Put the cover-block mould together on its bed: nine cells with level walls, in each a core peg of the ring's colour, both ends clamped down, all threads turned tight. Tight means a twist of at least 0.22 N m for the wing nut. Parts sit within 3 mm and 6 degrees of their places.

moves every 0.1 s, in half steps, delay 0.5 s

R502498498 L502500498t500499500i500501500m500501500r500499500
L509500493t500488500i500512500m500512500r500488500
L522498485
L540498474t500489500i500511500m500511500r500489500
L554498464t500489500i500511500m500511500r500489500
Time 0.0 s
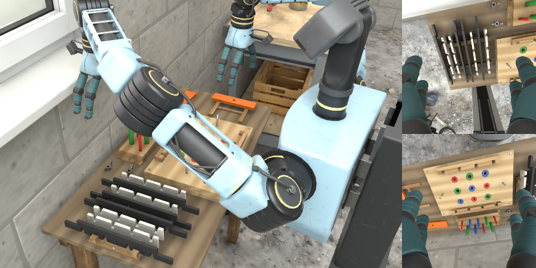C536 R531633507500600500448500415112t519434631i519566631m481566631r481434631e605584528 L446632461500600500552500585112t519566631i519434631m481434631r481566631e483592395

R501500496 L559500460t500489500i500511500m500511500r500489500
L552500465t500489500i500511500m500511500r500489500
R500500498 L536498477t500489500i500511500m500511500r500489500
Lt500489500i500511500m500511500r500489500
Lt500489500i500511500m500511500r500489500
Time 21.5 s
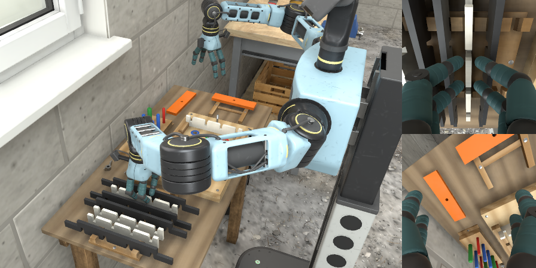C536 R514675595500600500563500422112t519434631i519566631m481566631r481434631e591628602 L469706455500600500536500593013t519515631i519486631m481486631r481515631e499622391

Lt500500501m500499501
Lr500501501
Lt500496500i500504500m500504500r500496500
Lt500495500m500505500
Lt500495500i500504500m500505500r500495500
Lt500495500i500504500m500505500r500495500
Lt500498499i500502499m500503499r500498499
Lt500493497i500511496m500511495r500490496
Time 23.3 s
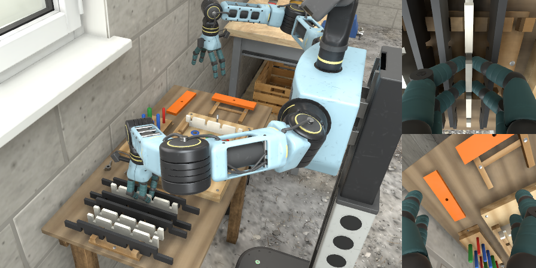C536 R514675595500600500563500422112t519434631i519566631m481566631r481434631e591628602 L469703455500600500536500593002t519509630i519491630m481491631r481509630e500621390

L568478599e472470577
L574492608
L578498611500500498500
L578500611501500496500
L578500613501500496500
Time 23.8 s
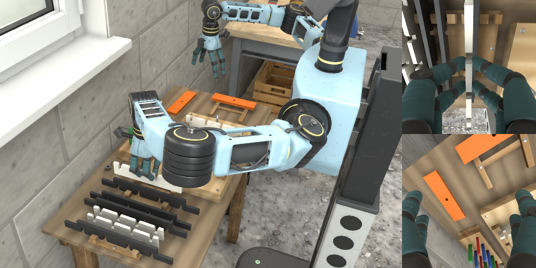C536 R515675595500600500563500422112t519434631i519566631m481566631r481434631e591628602 L474687462501600499536500593002t519509630i519491630m481491631r481509630e500615393

L578500613
L578500613501500496500e495496615
L578500611e504496620
L578500611
L578498611500500498500
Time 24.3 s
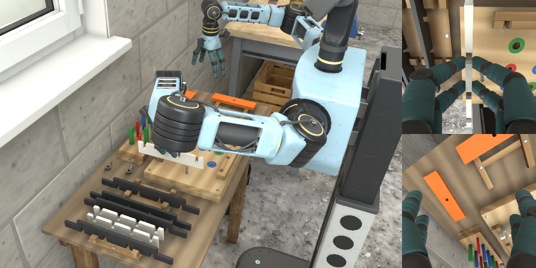C536 R515675595500600500563500422112t519434631i519566631m481566631r481434631e591628602 L489686486502600498536501593002t519509630i519491630m481491631r481509630e494611413

L575504607
L567520593
L552536573502500498500
L532546543
L515544521
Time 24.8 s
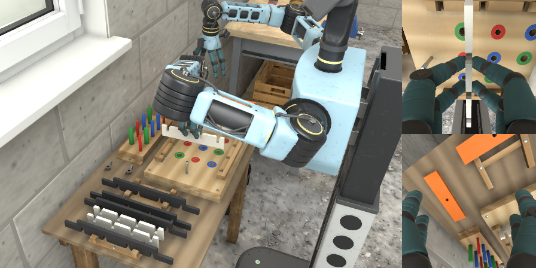C536 R515675595500600500563500422112t519434631i519566631m481566631r481434631e591628602 L505686509504600497536501593002t519509630i519491630m481491631r481509630e495610437

L503530505
hold
hold
hold
hold
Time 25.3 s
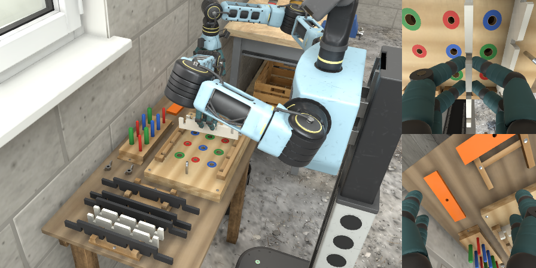C536 R515675595500600500563500422112t519434631i519566631m481566631r481434631e590628602 L515692524505600497536501593002t519509630i519491630m481491631r481509630e499615453

L503500496
L503504496502500500500
L503510496
L501512496
L498512498
L496508499
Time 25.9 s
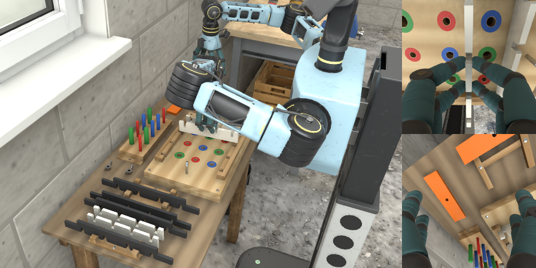C536 R515675595500600500563500422112t519434631i519566631m481566631r481434631e591628602 L515694524505600498536500593002t519509630i519491630m481491631r481509630e499616453

L494506501
L494504501
L494504499502502502500
L498504498503502505500
L500506498503500509500
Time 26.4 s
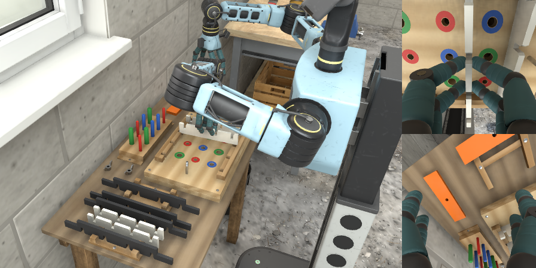C536 R515675595500600500563500422112t519434631i519566631m481566631r481434631e591628602 L514697524505600498536500593002t519509630i519491630m481491631r481509630e499617453

L500508498503500509500
L502510498503500509500
L502512498
L503514496
L503512496
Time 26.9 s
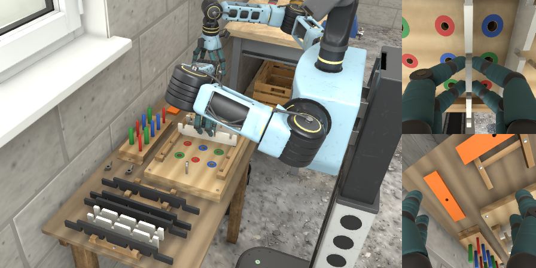C536 R515675595500600500563500422112t519434631i519566631m481566631r481434631e591628602 L514698524503600499536500593002t518509630i519490630m481491631r481509630e499618453

hold
L502502498
hold
hold
Lt500493497i500512494m500513494r500489495
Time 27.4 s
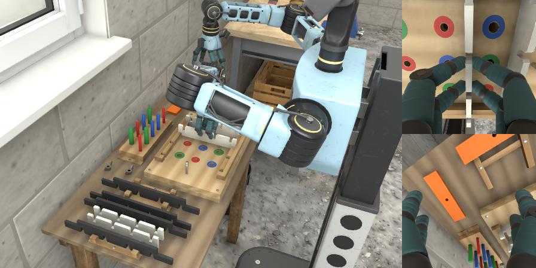C536 R515675595500600500563500422112t519434631i519566631m481566631r481434631e590628602 L514701524500600500536500593002t518509630i519491630m481491631r481509630e499618454

Lt500499500i500501500m500501500r500499500
Lt500502500i500498500m500498500r500502500
Lt500503500i500497500m500496500r500503500
hold
Lt500502500
hold
Lt500501500i500499500m500499500r500501500
Lt500501500m500499500r500502500
Lt500502500i500498500
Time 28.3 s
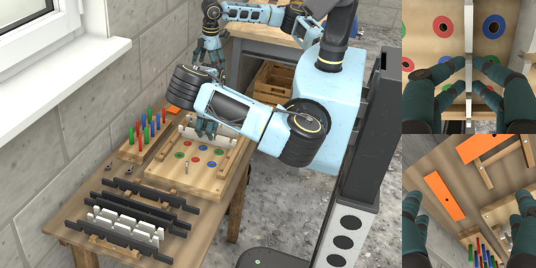C536 R515675595500600500563500422112t519434631i519566631m481566631r481434631e591628602 L514701524500600500536500593008t519512631i519488631m481488631r481512631e499618454

L500488498
L500470498
L496452487
L483442465
L467446438
L451466412e477470412
L439484394
L433496383
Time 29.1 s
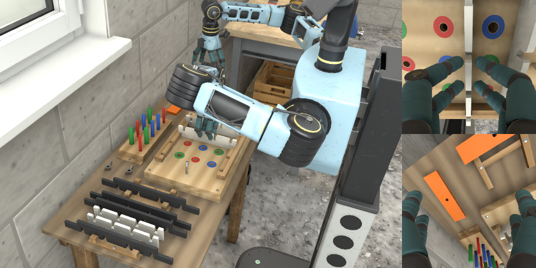C536 R515675595500600500563500422112t519434631i519566631m481566631r481434631e591628602 L514698524499600500536500593013t519515631i519485631m481486631r481514631e499616453

L431500380
L432500378
L432500378
L432500378
L432502378e517508389
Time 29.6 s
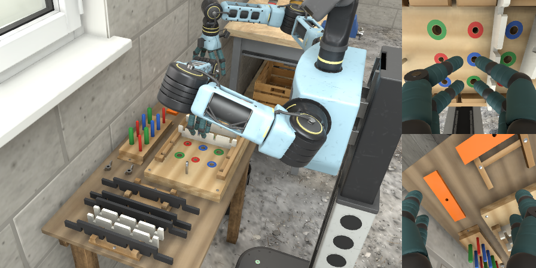C536 R515675595500600500563500422112t519434631i519566631m481566631r481434631e591628602 L505690509499600501536499593014t519515631i519485631m481486631r481514631e494610434

L432502378e525510392
L432502378e529514401
L432502378498498500500e535518404
L432500378e538522411
L432502378e541522417
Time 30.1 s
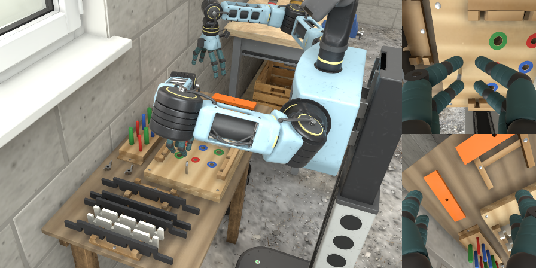C536 R515675595500600500563500422112t519434631i519566631m481566631r481434631e591628602 L491690485500600501536499593014t519515631i519485631m481486631r481514631e495611409

L430500378e539522431
L430502378e538530437
L436512387498500500500e532536448
L448532403
L462548429
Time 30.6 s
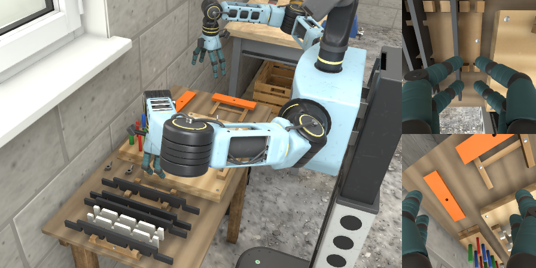C536 R515675595500600500563500422112t519434631i519566631m481566631r481434631e591628602 L476690460500600501536499593014t519515631i519485631m481486631r481514631e502615388

L478554458
L491546480
L499528494
L502512498
hold
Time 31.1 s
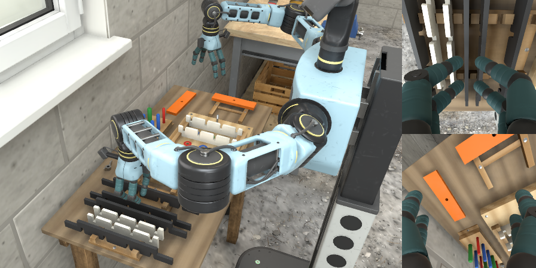C536 R515675595500600500563500422112t519434631i519566631m481566631r481434631e591628602 L463693437501600501536499593014t519515631i519485631m481486631r481514631e509622377

hold
L500512498
L500526498
L500534498
L500534498
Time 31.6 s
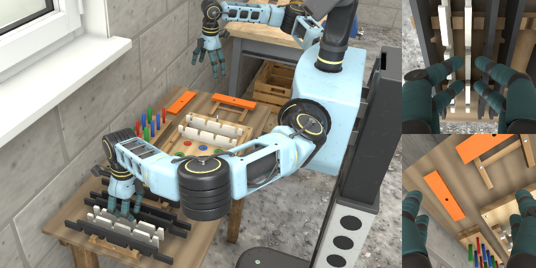C536 R515675595500600500563500422112t519434631i519566631m481566631r481434631e591628602 L461701434500600500536500593014t519515631i519485631m481486631r481514631e509623378

L500524498500500502500
hold
hold
hold
hold
